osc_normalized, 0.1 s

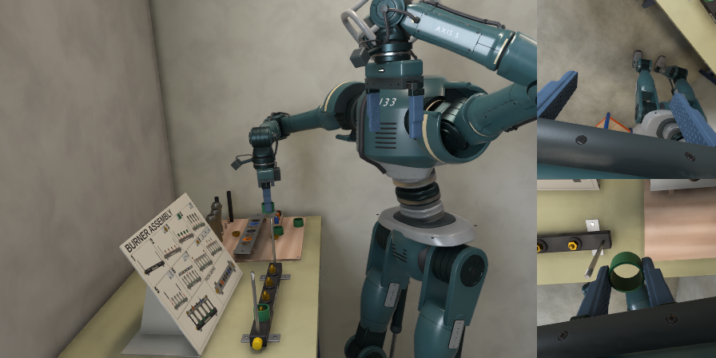R 331 -257 193, -1 -1 -100, -34 -94 1, 36. L 290 308 475, 1 0 -100, 0 -100 0, 110. Base. Camera 842 1045 615, -36 -90 -24, -92 39 -8

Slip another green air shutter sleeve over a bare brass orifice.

[0.065, 0.130, 0.026, 0.000, 0.000, 0.000, 0.99, 0.000, 0.000, 0.000, 0.000, 0.000, 0.000, -1.00, 0.000, 0.000, 0.000]
